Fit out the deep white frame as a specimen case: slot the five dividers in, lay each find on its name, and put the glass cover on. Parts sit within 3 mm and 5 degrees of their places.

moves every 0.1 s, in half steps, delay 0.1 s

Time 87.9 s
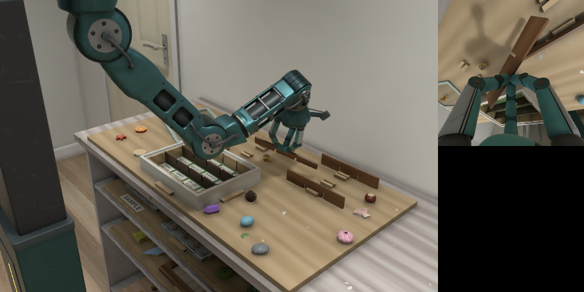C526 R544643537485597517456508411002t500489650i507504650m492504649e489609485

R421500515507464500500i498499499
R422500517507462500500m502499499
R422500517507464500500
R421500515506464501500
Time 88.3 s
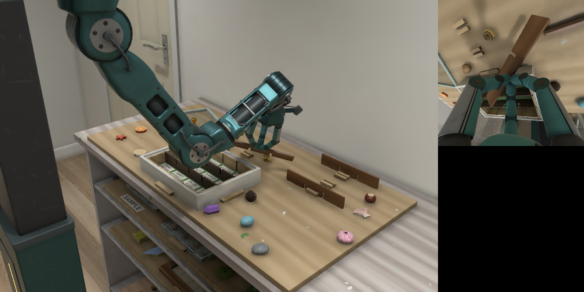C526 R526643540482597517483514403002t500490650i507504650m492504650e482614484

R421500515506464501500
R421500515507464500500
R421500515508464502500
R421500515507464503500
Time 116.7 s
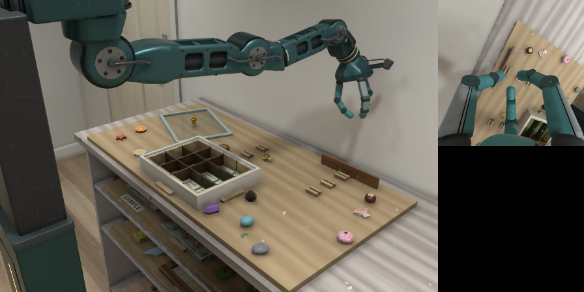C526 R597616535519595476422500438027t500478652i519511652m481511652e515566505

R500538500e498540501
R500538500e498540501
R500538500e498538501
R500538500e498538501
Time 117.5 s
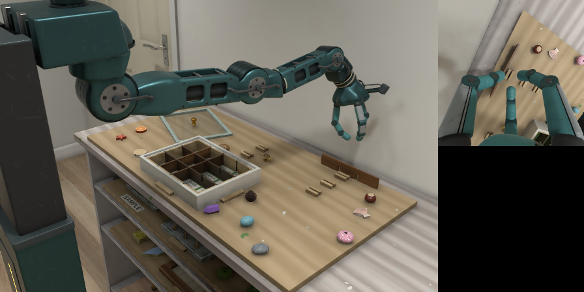C526 R597634535519595476422500438027t500478652i519511652m481511652e515584505

R500542500e498542501
R500542500e498542501
R500540500e498542501
R500540500e498544501
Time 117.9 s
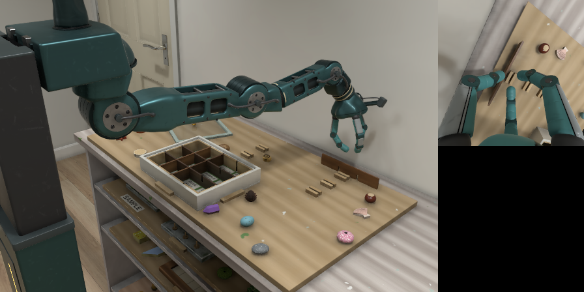C526 R597643535519595476422500438027t500478652i519511652m481511652e515593505

R500536500e500542500
R500528500e500536500
R500520500e500522500
R500510500
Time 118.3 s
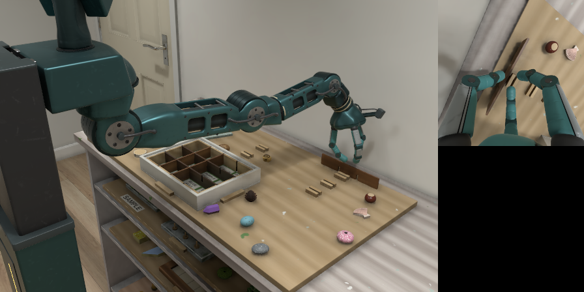C526 R597651535519595476422500438027t500478652i519511652m481511652e515602505

hold
hold
hold
R500502500
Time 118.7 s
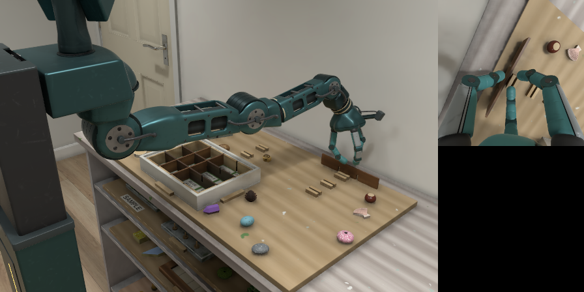C526 R597652535519595476422500438027t500478652i519511652m481511652e515603505

hold
R498506501499500498500t500504500i497498500m503498500
R497514502
R497524502m504498500
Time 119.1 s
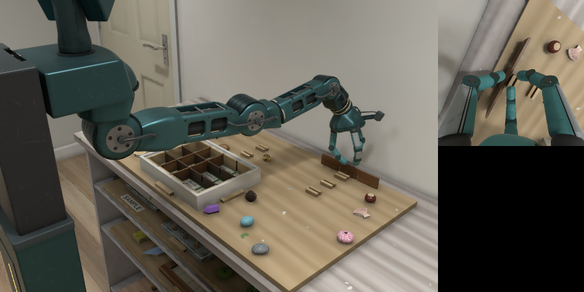C526 R597653535519595476422500438025t500480652i518510653m482511652e515604505

R498528501t500504499i495497498m504498499
R498526501500502500500t500501500i499500500m501500500
R500520500t500499500
R500512500
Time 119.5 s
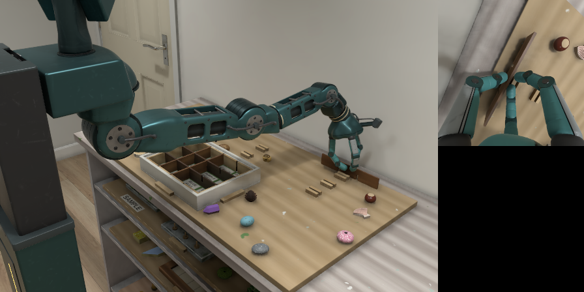C526 R596659536519595476421500438017t500484652i514508652m485509652e514607505

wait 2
R500500500
hold
Rt500504500i496498500m503498500
hold
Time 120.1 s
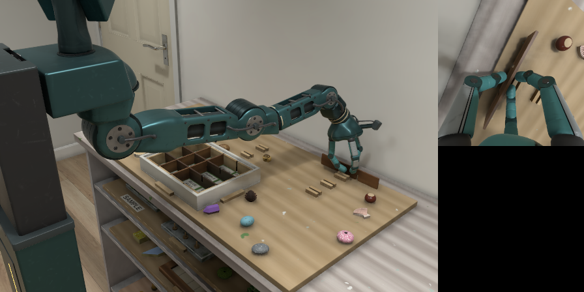C526 R596660535519595476421500438019t500482652i515509652m484509652e514607505

Rt500504500i496498500m504498500
Rt500505500i496497500m504498500
Ri496498500m504498500
Rt500499500i498499500m504498500
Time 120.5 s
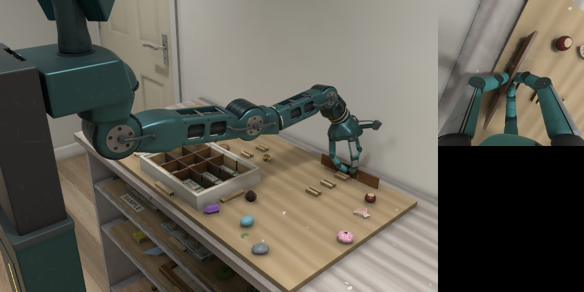C526 R596660535519595476421500438010t500487653i511506653m488507652e514607505

Rt500499500i500500499m504497500
Rm505497500
Rm505497500
Rt500503498i498499499m503498498
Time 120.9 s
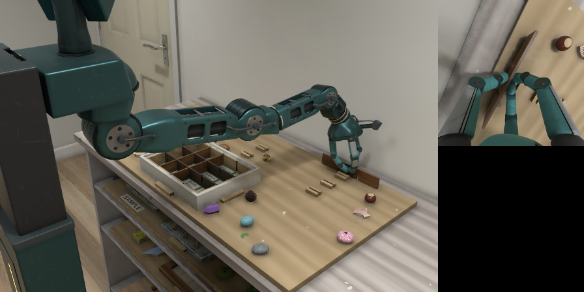C526 R596660536519595476421500438008t500485653i510506652m492505653e514607505

Rt500510495i490494495m509495493
Rt500516492i483490490m516491488
R500498500t500517491i482489488m518489487
R500490500i484491489m517490488
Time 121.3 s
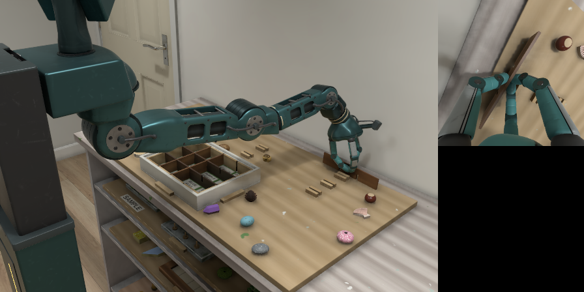C526 R596660535519595476421500438002t500487652i507504651m494503651e514607505

R500484500m517490488
R500486500i484491488m516490488
R500490500m516490488
hold
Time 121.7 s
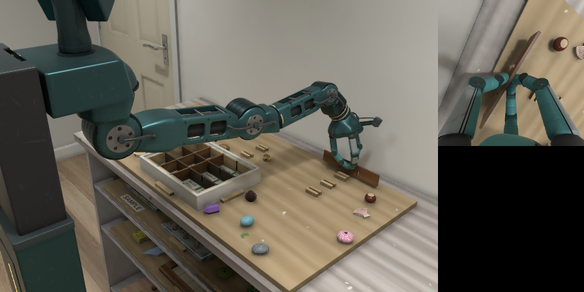C526 R596657536519595476421500438001t500487652i506504650m495503651e514607505

hold
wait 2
R500496500
R500486500i484491489m516490489e497494499
R500474500m516489489e497482499
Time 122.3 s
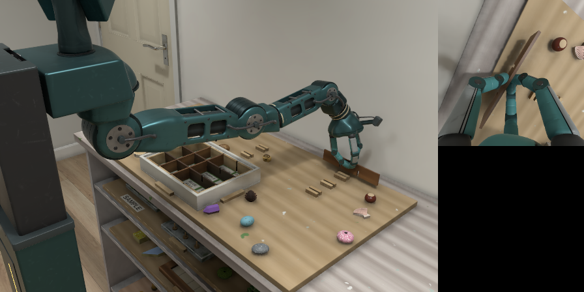C526 R596657536519595476421500438001t500487652i506504650m495503651e515606505

R500466500m516489489e497470499
R499458498t500517491m516489489e500466500
R499462498m515489489e500466500
R500464500m515489488e497464499
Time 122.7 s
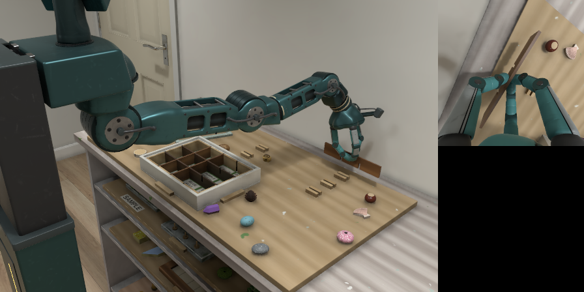C526 R596649535519595476421500438001t500487652i506504650m495503651e515600505

R500464500t500516491m515489488e500464500
R500466500m515489488e498468501
R500468500m515489489e497468499
R500464500m515489489e497464499
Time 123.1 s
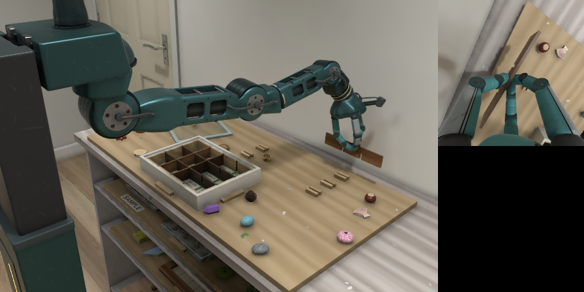C526 R596642535519595476421500438001t500487652i506504650m495503651e515593505

R500464500m515489489e500462500
R500468500m515489489e497466499
R500468500m515489489e497466499
R500460500m515489489e498464501
